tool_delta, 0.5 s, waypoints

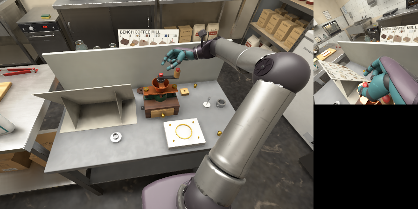R 45 423 595, -73 52 -44, -52 0 86, 17, tips 15 24 124, 15 69 126, 6 43 75, -10 40 66, -21 39 60. Base. Head -9 50. Camera 1482, 0 77 64, 100 0 0

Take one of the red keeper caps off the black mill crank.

R498511525498507502499t500501501i500500500r500500500l500500500 B500500500
